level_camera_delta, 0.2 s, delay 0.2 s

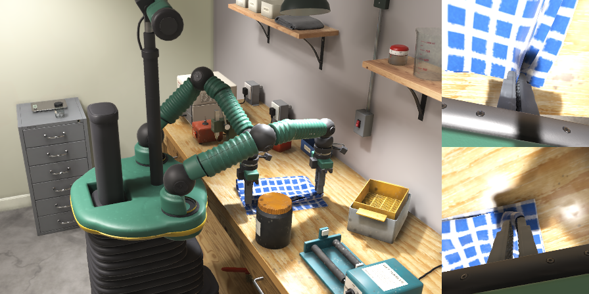R 390 1004 1757, 0 100 0, 20 0 -98, 10. L 108 1028 1712, 0 100 0, 21 0 -98, 3. Base. Camera 1964, 0 42 91, 100 0 0

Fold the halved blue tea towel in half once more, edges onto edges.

R502500487500500500529 L502501487500500499536 B500500500
